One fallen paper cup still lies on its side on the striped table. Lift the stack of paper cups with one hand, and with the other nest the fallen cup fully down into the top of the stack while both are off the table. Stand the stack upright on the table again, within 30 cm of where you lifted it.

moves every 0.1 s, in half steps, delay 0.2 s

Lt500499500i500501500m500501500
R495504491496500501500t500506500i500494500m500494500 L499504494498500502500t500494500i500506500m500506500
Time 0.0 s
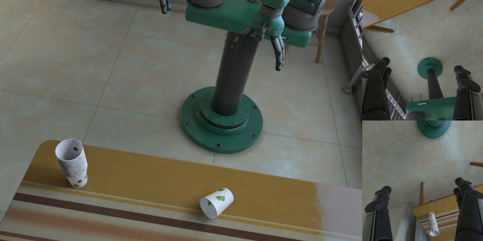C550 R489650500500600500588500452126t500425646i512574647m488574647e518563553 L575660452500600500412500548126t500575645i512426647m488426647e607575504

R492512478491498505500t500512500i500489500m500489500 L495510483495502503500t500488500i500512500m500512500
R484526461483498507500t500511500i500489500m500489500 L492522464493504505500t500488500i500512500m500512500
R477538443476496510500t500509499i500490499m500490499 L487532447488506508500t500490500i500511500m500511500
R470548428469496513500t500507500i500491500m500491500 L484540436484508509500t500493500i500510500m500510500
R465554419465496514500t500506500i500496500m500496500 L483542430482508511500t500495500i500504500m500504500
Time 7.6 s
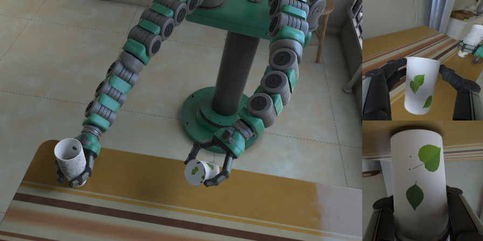C550 R441719373474514404596500474017t500478644i512509645m488516645e488679488 L530692373428537442437498577062t500540646i512461647m488462647e597649473

R544466505500486498500 L457424529478506535500e493506519
R561472508500478500500 L457422529480506535500e491508515
R575474511498474500500 L456420531480508535500e488506508
R583480514498470498500 L454424533478508535500e483508503
R589482513498468498500 L453430528478506535500e476514498
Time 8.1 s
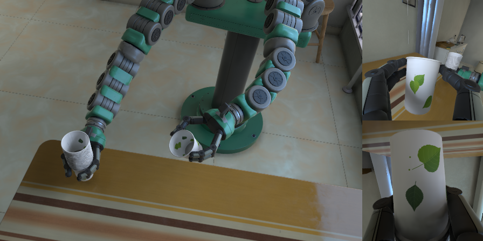C550 R453710375487513402599499487017t500478644i512508645m488515645e487667491 L518670382418499443443494582062t500540646i512461647m488462647e595650478

R587482513500468498500 L445438527478506535500e453536500
R589478511498468498500 L439452522480506535500e432564505
R587484513500468498500 L427468524480506533500e423580501
R587484513498468500500 L426484520482506532500e426580492
R583482510498470500500 L434498517485506526500e437576489
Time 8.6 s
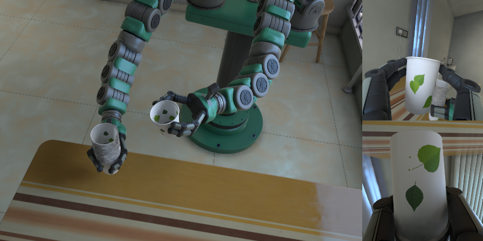C550 R474706378510512401599498510017t500478644i512508645m488515645e487658494 L505655388420468449449493585061t500540646i512461647m488462647e583660478

R575484511498472498500 L451500512489504518500e453564488
R563484509500476498500 L470502507492502511500e473542493
R546488506500482500500 Le489518496
R528494503500488500500 L498504500500500502500
hold
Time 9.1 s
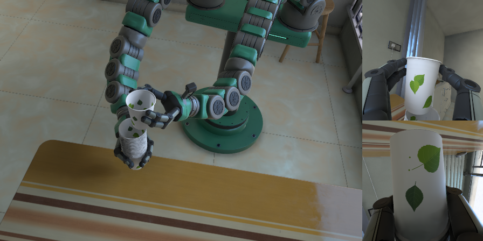C550 R494701381533511406594497533017t500478644i512508645m488515645e487655494 L492653391425450456452494588061t500540646i512461647m488462647e573672476

L498502502
R500498500
hold
hold
hold
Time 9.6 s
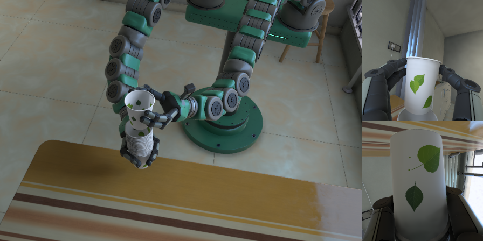C550 R495701381535511407594497535017t500478644i512508645m488515645e487655494 L492654391425450456452493588061t500540646i512461647m488462647e573672476

Ri500497499 L498508500502500498500
L496516501
L493528503505500497500
L493540503505500495500
L496546501505500497500
L498548500
